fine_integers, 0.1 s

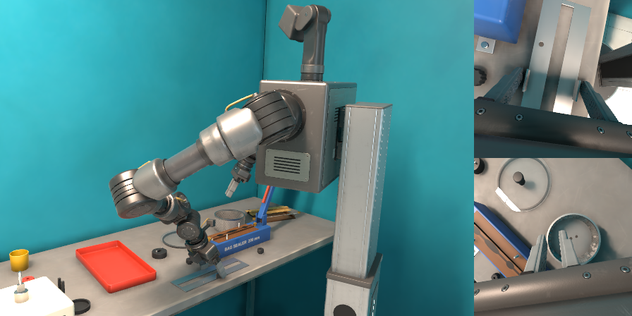R 472 -346 168, 36 27 -89, 60 -80 0, 20. L 338 17 17, -16 -47 -87, -95 32 0, 91. Base. Camera -288 1141 656, 43 -88 -20, -89 -45 4
47170,-34575,16844,-27717,-9192,-6563,2024,33818,1733,1748,15671,-21866,4120,9147,0,0,0

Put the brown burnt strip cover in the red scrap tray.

47169,-34599,16843,-27716,-9190,-6564,2024,33891,1463,5103,15663,-21885,4177,5147,5,-1,-4
